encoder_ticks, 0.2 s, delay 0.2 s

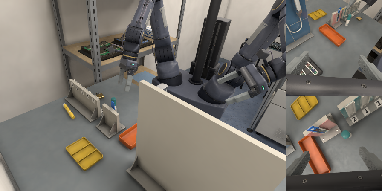R joints -26 13 -16 110 -26 40 61, 475 -176 172, 39 6 -92, -54 -80 -28, 110. L joints 19 -8 -4 112 36 69 85, 379 229 271, 37 -70 -61, -85 -52 8, 110. Torso joints 500. Base. Camera 1025 297 625, -69 -45 -57, -58 81 6
1748,2192,1868,3305,1754,2501,2744,110,2266,1958,2005,3326,2462,2829,3014,110,500,0,0,2048

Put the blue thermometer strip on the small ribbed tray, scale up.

1595,2266,1757,3292,1596,2426,2688,110,2266,1959,2004,3327,2463,2829,3012,110,501,0,0,2048
